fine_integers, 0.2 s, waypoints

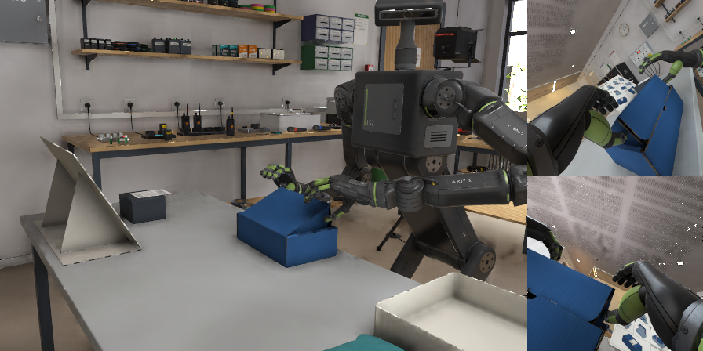R 414 -76 913, 82 53 -20, 16 12 98, 61, tips 13 8 124, 21 84 126, 4 85 125, -12 85 121, -28 87 109. L 399 131 908, 45 -56 -70, -46 53 -71, 49, tips 14 -14 125, 21 -78 126, 4 -79 126, -13 -79 121, -27 -81 109. Base. Camera 1013 1016 1202, -45 -87 -20, -89 46 1
41369,-7552,91328,9684,18018,14691,6087,1305,841,12437,2077,8399,12555,434,8458,12529,-1222,8510,12133,-2805,8686,10930,39901,13138,90801,-9230,25265,-10678,4949,1406,-1403,12463,2068,-7831,12557,441,-7874,12590,-1254,-7891,12116,-2716,-8093,10907,0,0,0

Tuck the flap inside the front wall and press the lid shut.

41752,-7432,92833,9714,18009,14730,6044,1515,912,12455,2075,8481,12550,435,8430,12543,-1225,8561,12132,-2799,8673,10933,40294,13079,92178,-9240,25256,-10694,4814,1516,-1584,12470,2064,-7779,12557,444,-7811,12585,-1251,-7835,12124,-2722,-8037,10903,-1,3,1
